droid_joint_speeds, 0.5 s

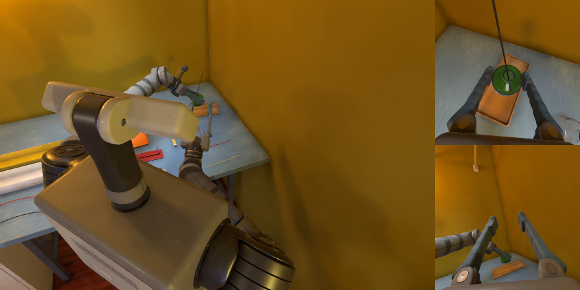R joints 31 -1 -68 102 78 60 76, 513 177 283, 78 30 55, 40 -92 -6, 50. L joints 68 39 -53 43 -108 63 -56, 815 402 85, 63 -35 -69, -48 -88 0, 67. Camera -140 -273 818, 64 37 -68, 50 -87 -1

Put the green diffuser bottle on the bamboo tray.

[0.00, 0.00, 0.00, 0.00, 0.00, 0.00, 0.00, 0.60, -0.03, -0.04, 0.01, -0.07, 0.02, -0.05, -0.05, 0.53]
